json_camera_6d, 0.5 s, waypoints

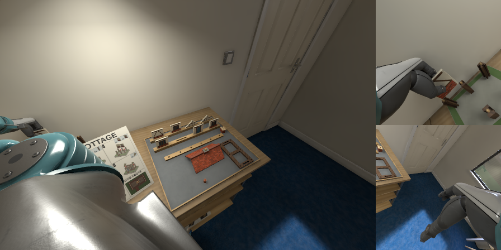R 407 193 249, 0 75 66, 68 -48 55, 96, tips 15 -12 123, 21 106 124, 4 106 125. L -690 55 604, -3 71 70, 38 66 -65, 1, tips 16 -37 124, 21 -54 125, 3 -52 125. Base. Head 43 41. Camera 618, 0 -75 -66
{"right": {"position": [0.407, 0.193, 0.249], "rotation": [-0.731, -0.452, 0.512, 0.683, -0.483, 0.548], "gripper": 0.096, "thumb": [0.015, -0.012, 0.123], "index": [0.021, 0.106, 0.124], "middle": [0.004, 0.106, 0.125]}, "left": {"position": [-0.690, 0.055, 0.604], "rotation": [0.925, -0.245, 0.290, 0.378, 0.661, -0.648], "gripper": 0.001, "thumb": [0.016, -0.037, 0.124], "index": [0.021, -0.054, 0.125], "middle": [0.003, -0.052, 0.125]}, "base": [0.000, 0.000, 0.000], "head": [0.751, 0.722]}

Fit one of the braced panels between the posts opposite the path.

{"right": {"position": [0.407, 0.193, 0.249], "rotation": [-0.731, -0.451, 0.512, 0.683, -0.483, 0.548], "gripper": 0.096, "thumb": [0.015, -0.012, 0.123], "index": [0.021, 0.106, 0.124], "middle": [0.004, 0.106, 0.125]}, "left": {"position": [-0.690, 0.062, 0.612], "rotation": [0.931, -0.246, 0.270, 0.365, 0.669, -0.648], "gripper": 0.000, "thumb": [0.016, -0.050, 0.120], "index": [0.021, -0.046, 0.123], "middle": [0.004, -0.046, 0.122]}, "base": [0.000, 0.000, 0.000], "head": [0.749, 0.722]}
